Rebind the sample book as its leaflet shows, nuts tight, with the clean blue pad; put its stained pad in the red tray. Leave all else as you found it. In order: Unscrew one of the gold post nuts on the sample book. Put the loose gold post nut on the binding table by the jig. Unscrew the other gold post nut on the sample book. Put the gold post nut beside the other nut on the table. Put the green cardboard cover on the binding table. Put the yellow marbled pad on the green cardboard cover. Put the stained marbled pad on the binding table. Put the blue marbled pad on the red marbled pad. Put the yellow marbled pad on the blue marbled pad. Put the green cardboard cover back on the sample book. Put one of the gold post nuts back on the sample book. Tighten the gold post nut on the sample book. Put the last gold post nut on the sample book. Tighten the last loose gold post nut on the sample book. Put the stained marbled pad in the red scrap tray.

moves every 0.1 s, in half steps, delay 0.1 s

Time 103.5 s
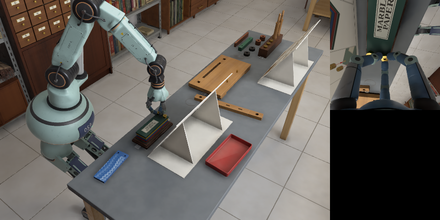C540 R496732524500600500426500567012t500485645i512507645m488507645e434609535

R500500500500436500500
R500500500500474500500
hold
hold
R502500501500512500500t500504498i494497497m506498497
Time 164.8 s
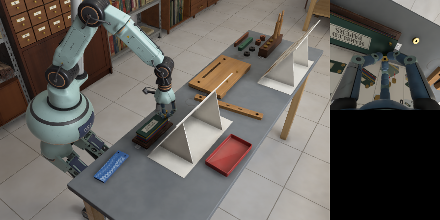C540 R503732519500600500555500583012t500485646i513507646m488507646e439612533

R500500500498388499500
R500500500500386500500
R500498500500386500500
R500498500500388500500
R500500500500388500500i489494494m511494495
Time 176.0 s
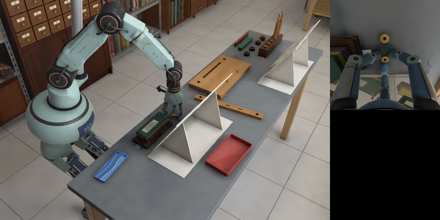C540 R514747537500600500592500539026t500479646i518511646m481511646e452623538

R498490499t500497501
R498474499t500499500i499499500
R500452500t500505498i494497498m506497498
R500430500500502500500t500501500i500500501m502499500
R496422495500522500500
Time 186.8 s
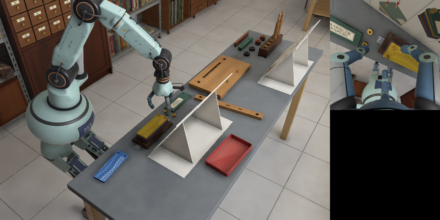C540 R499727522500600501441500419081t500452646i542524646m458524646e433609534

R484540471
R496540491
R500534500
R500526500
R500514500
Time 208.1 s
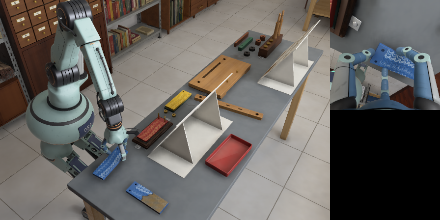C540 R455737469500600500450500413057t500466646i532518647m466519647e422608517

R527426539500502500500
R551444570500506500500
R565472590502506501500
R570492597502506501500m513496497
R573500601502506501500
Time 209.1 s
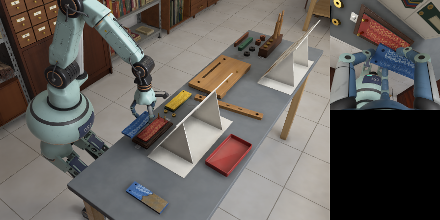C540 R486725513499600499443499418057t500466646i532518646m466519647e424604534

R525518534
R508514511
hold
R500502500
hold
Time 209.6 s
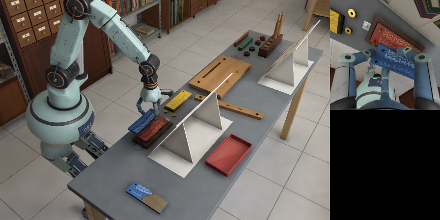C540 R489728518500600500442500419057t500466646i532518646m466519647e427606534

hold
hold
R515500501
R530500503
R538504505
R538508505500502500500
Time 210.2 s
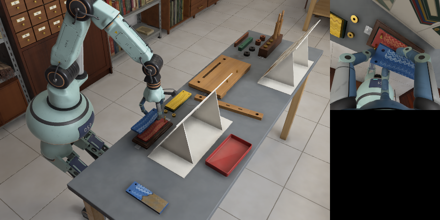C540 R494728518500600500442500419057t500466646i532519646m466519647e431608533

R523512503
R509514500
R501512498t500504499i486496497m514496497
R500510500
hold
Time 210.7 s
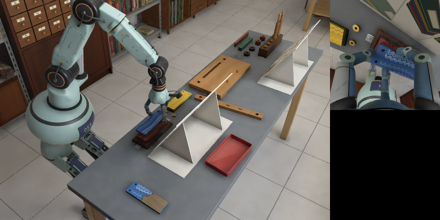C540 R497731519500600500441500419057t500466646i532519647m467520647e435610533

hold
Ri486497496
Rm514496496
hold
R500502500m513496496
R500504500
R500506500
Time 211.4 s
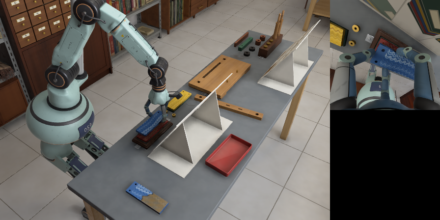C540 R497732519500600500441500419057t500466646i532519646m466520646e435610533

R497504501
R498502499
R498502499m514496497
R501502498
R501502498
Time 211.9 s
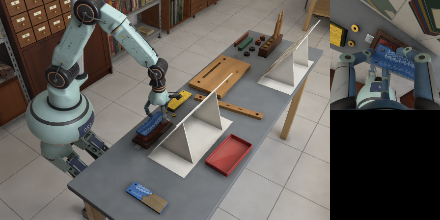C540 R497733519500600500441500419057t500466646i532519646m466520646e435610533

hold
R500502500
hold
R499502502
Rt500503499m514497497
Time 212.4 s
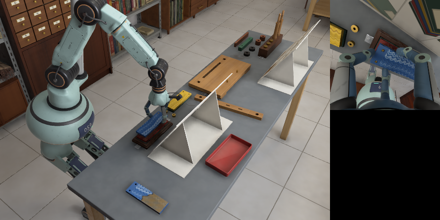C540 R497733519500600500441500419057t500466646i532519646m466520646e436611533

hold
R500504500
R500508500i486497497
R500510500
R500510500
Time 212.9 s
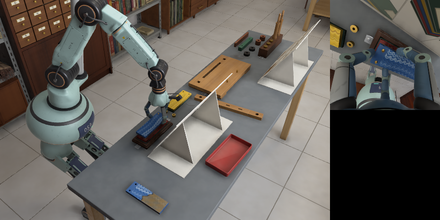C540 R497735519500600500441500419058t500466646i532519646m466520646e437611532

R498510499
R498510499
R500510500
R500510500
R500510500
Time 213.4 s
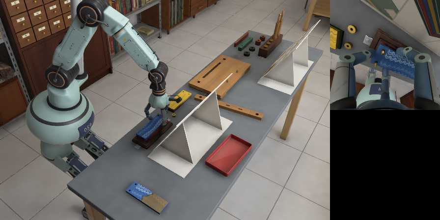C540 R497738519500600500441500419058t500466646i532519647m466520646e438612532

R500508500
R500508500
R500508500
R500506500
R500500500
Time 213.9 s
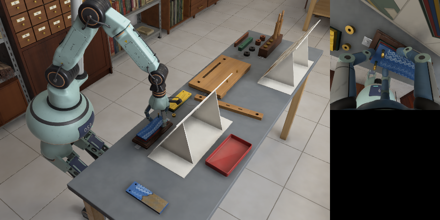C540 R497739519500600500441500419058t500466646i532519646m466520646e439613532

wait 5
Ri488497497m512497497
Rt500501500i494499499m506499499
Rt500499500i501500500m499500500
Rt500497500i502501500m498501500
Rt500495500i504502500m496502500
Rt500488500i509506500m491505500
Ri507505500
Ri505503500m497502500
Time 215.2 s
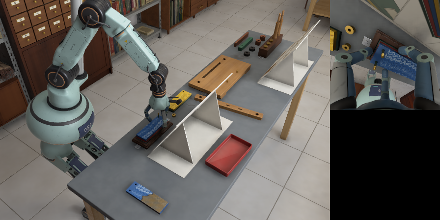C540 R497740519500600500441500419077t500455646i540524647m458524646e439613532

hold
R500486500
R500466500
R498452499
R500450500
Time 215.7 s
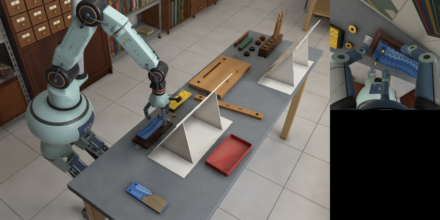C540 R497733519500600500441500419080t500453646i542524647m458524646e436610533

R511458517t500499501
R525468543
R538478568
R549490586
R553498592
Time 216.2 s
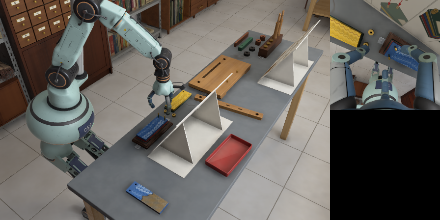C540 R505726532500600499441500419081t500452647i542524647m458525646e436610537

R553502595
R553502595
R553500595
R553500592
R553502592
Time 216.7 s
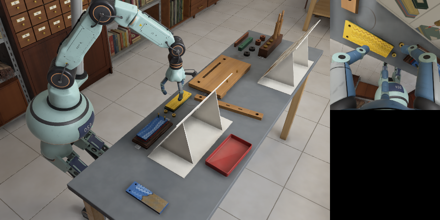C540 R519726558500600499441499419081t500452647i542524647m458525646e446617546

R550514588
R548532583
R536550560
R518560530
R506550510
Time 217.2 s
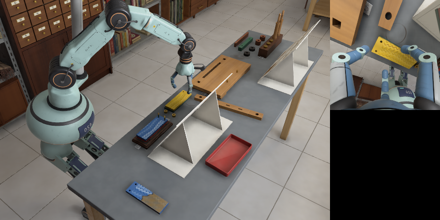C540 R529735576499600499441499419081t500452647i542524647m458525646e458628555

R501530503
R500512500
hold
hold
R498512499
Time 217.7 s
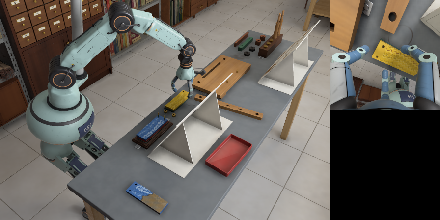C540 R530739576500600500441500419081t500452647i542524647m458525646e459630556

R496524498
R497528496
R499524497
R500514500
hold
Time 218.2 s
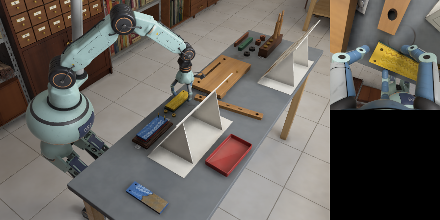C540 R529745576500600500441500419081t500452647i542524647m458524646e461632556

hold
hold
Rt500512500i490494500m510494500
hold
Rt500512499i490494500m510494500
Rt500512500i489494500m510494500
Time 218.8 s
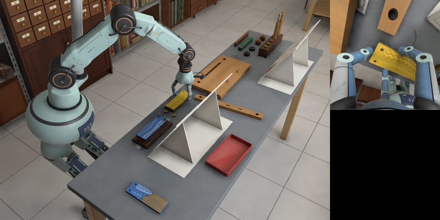C540 R529745576500600500441500419062t500463647i534520647m466520647e461632556

Rt500503499i496498499m503498499
Rt500506498i491495497m509495497
Rt500509496i485492494m515492495
Rt500510497
R500490500m515494496
R500472500t500506498i485496496m516495496
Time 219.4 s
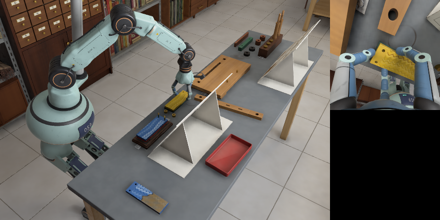C540 R529745576500600500441500419054t500469646i533516646m467516646e461632556

R500446500m516496496
R498424499
R485420481t500504499i484497496m517497495
R462436448i484498496
R443458419m516497496
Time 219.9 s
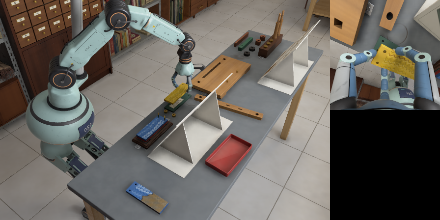C540 R527729573500600500441500419053t500470645i533516646m467517646e452622552

R437482407t500503499i484499496
R434496403m516497496
R432500402499498502500
R431500401t500502500
R431500401m517498496
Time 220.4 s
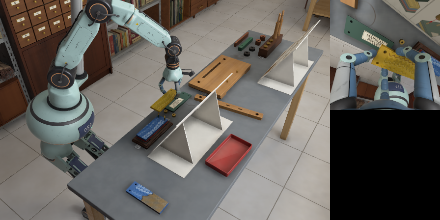C540 R509725547501600501442501419053t500470645i532518646m467518646e437611541

R431500401t500501500
R431500401
R438504412i484499496
R450512428
R468516451m517498495
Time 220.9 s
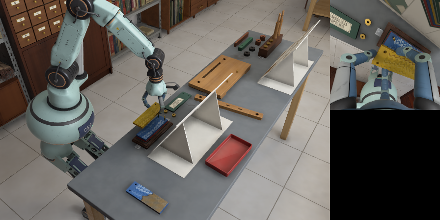C540 R492726522501600501442501419054t500470645i532518646m467518646e427606535

R486516476t499500500
R496510495
R500504500
hold
hold
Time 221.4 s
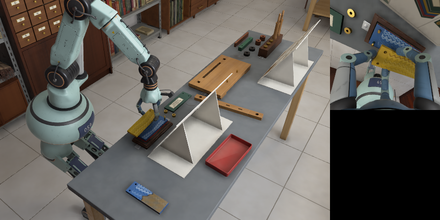C540 R489729517500600500442500419054t500470645i533518646m467519646e427606534

hold
hold
R515500506
R533500511
R542502511
R540506510
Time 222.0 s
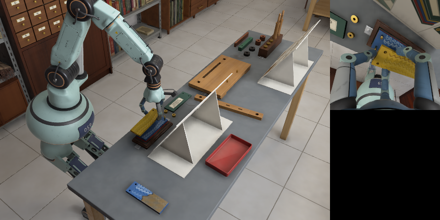C540 R494729519500600500442500419054t500470645i533518646m467519646e431608534

R526512507
R510518503
R502516501
R500512500
hold
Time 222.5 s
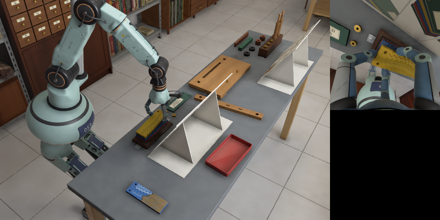C540 R498733520500600500442500419054t500469645i533518646m467519646e435610533

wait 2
R500500500
R500502500
R499504502497500501500
R501506503494500503500
R501506503493500505500i483498496
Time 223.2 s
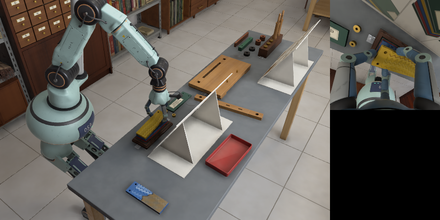C540 R498733520499600499442499419054t500469645i533518646m467519646e436611533

R500504500
Rt500505498i486493496m513492496
R500502500
hold
R502502501m514495497
hold
Ri486495497
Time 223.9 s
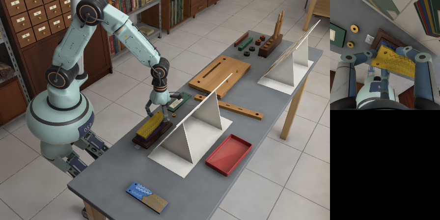C540 R498734520498600496442495419053t500470645i533517646m467517646e437611534

R499502502
hold
R500500500m514496497
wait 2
Rm515496496
Ri485495496
hold
Rt500505499i484495496m516495496
R499498502t500507498i481493495m519494495
hold
R501498503
Ri480493494
Rm519494494
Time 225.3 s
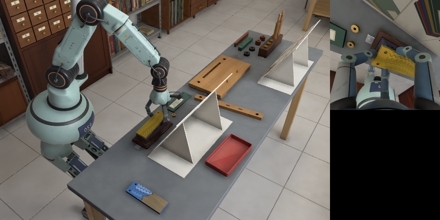C540 R498734520498600496442495419053t500471645i533517646m468518646e437611534

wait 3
R499500502i480494494
Rm519494494
R498500499i479494494
R498502499
R500502500
hold
R502502501
hold
R499502502
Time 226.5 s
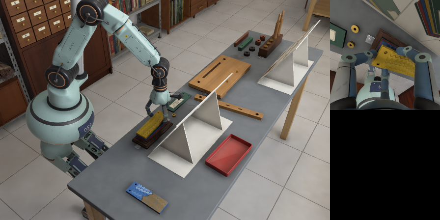C540 R498734520498600496442495419053t500471645i533518646m468518646e437611534

R499502502t500506498m520494494
R499502502
R497504501
R499500502i479495494
hold
Rt500505498
hold
Rm520495494
hold
R497498501499500502500
R498494499495500504500
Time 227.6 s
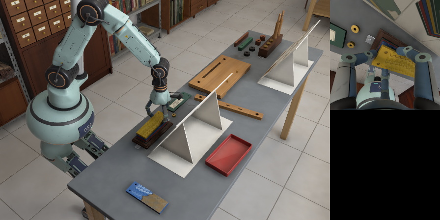C540 R498735520497600496442495419053t500471645i533518646m468518646e437611534

R500494500495500504500t500505499
hold
hold
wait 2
R497500501
R497502501
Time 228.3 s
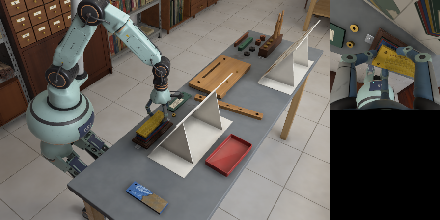C540 R498734520495600494442492419053t500471645i533518646m468518646e438612534

Rt500504499
R498502499
R501502498
Ri478496494
R500502500
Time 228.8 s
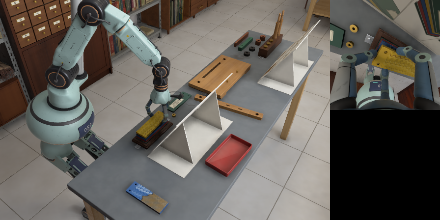C540 R498734520495600494442492419053t500471645i533518646m468518646e438612534

R501502503
hold
R499500502
R497502501
R497504501m521495494
R497506501
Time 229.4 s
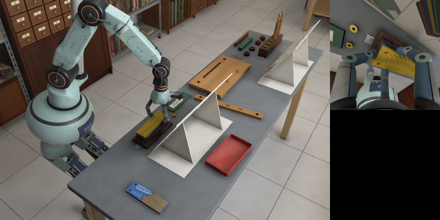C540 R498735520496600494442492419053t500471645i533518646m468518646e438612534

R497498501
hold
Rt500503499
R500500500
hold
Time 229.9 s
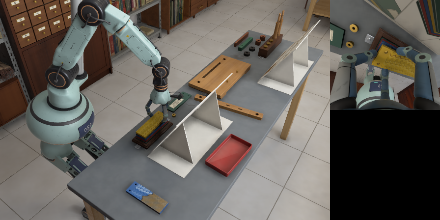C540 R498735521495600494442492419053t500471645i533518646m468518646e438612534

hold
hold
R500496500m521496494
R500494500
hold
hold
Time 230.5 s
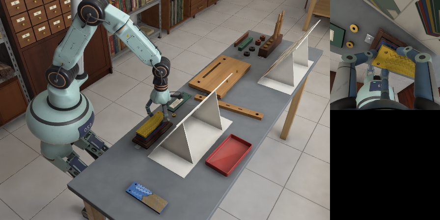C540 R498734520495600494442492419053t500471645i533518646m468518646e438612534

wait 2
R497500501
hold
R498500499
R499502497
R501502498t500503499
hold
R502502501
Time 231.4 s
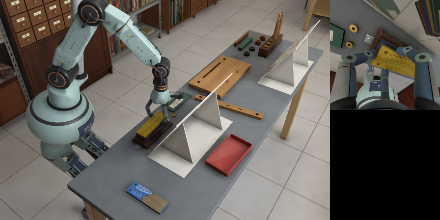C540 R498734520495600494442492419053t500471645i533518646m468518646e438612534

R501502503
Rt500502499
R499500502
R497502501
R497504501
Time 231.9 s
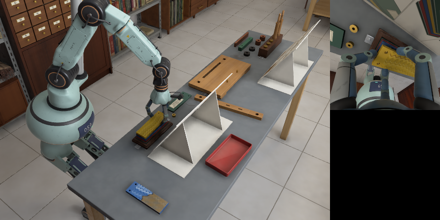C540 R498735520495600494442492419053t500471645i533518646m468518646e438612534

R497506501m522496493
R499498502
Ri477496493
Rm520496494
hold
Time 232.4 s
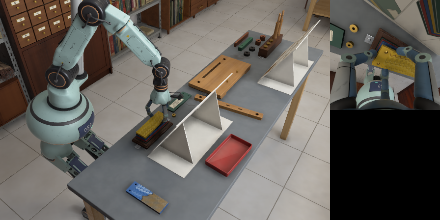C540 R498735521495600494442492419053t500471645i533518646m468518646e438612534

hold
hold
R497498501496500503500
R498498499493500505500
R500498500493500505500
R500498500494500503500m521496494
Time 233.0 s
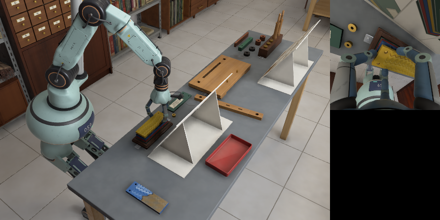C540 R497735520493599490442488419053t500470645i533518646m468518646e439612535

R500498500496500503500
Rm520496494
hold
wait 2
R501498498
hold
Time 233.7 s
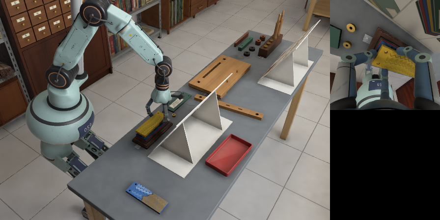C540 R498735520492599489442486420053t500470645i533518646m468518646e440613535

hold
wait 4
R500502500
R500504500
R500506500
R500508500
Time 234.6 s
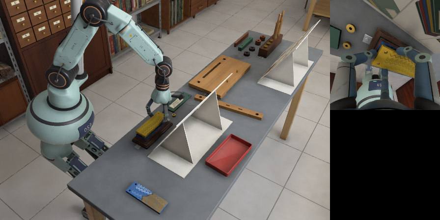C540 R498735520492599489442486420053t500470645i533518646m468518646e440613535

R500508500
R500508500
R500508500
R500508500
R501506498
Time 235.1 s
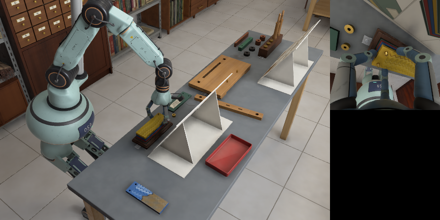C540 R498738520492599489442486420053t500470645i533518646m468518646e441614535

R501506498t501502500
R500506500
hold
R500500500
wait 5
Rt500501499i485495496m514496496
Rt500501500i495499499m504499499
Rt500499500i501501500m499501500
Rt500497500i503502500m498502500
Rt500493500i504503500m496503500
